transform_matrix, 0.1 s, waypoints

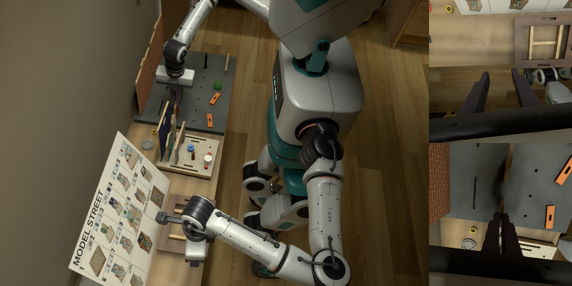R 462 -161 80, 0 -1 -100, -99 12 0, 5. L 360 440 158, 0 0 -100, 0 -100 0, 45. Base. Camera 360 806 1207, -3 -57 -82, -100 -3 6
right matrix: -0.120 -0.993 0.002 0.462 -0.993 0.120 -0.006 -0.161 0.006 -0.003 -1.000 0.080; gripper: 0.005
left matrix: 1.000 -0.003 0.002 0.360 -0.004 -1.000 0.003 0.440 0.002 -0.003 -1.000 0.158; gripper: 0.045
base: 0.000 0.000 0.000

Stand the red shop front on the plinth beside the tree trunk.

right matrix: -0.119 -0.993 0.004 0.462 -0.993 0.119 0.007 -0.161 -0.007 -0.003 -1.000 0.097; gripper: 0.000
left matrix: 1.000 0.001 -0.001 0.359 0.001 -1.000 0.000 0.440 -0.001 0.000 -1.000 0.158
